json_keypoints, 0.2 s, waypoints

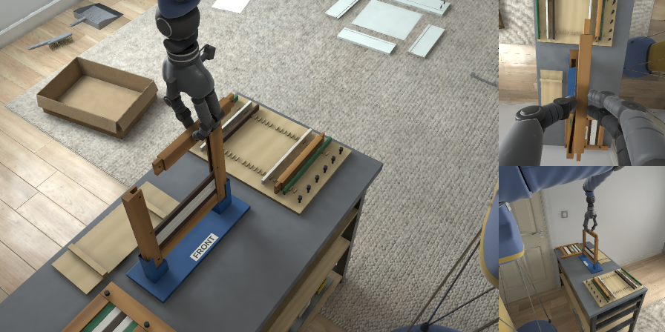R 761 105 415, 0 -1 -100, -99 13 0, 14, tips 0 -18 176, 15 18 178, -15 18 178. Base. Camera 262 712 1189, 33 -55 -76, -87 -49 -2
{"arm": {"points": [761.6, 106.1, 534.5, 777.8, 103.2, 414.4, 744.2, 107.6, 414.6], "thumb": [0.0, -18.3, 176.1], "index": [15.2, 18.0, 178.1], "middle": [-15.2, 18.1, 177.7]}, "base": [0.0, 0.0, 0.000]}

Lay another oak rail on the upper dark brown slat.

{"arm": {"points": [759.9, 133.6, 529.1, 768.4, 130.9, 409.0, 748.5, 133.5, 409.2], "thumb": [0.0, 4.2, 165.7], "index": [15.2, -1.0, 170.4], "middle": [-15.2, 0.2, 170.7]}, "base": [0.0, 0.1, 0.001]}
